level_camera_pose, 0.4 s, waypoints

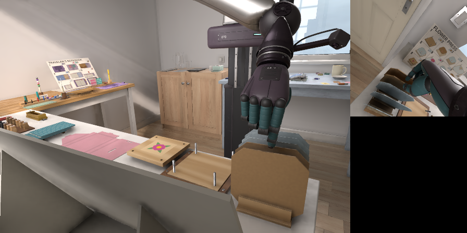R 170 177 371, 0 100 1, -49 0 -87, 1, tips 15 35 125, 16 58 125, 6 44 74, -10 40 66, -22 39 60. Base. Camera 331, -2 31 95, 100 6 0
R543544343500600501451500413001t500500500i500500500m500500500r500500500l500500500 B500500500

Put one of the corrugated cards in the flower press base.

R543549343500600501449501414001l501500499
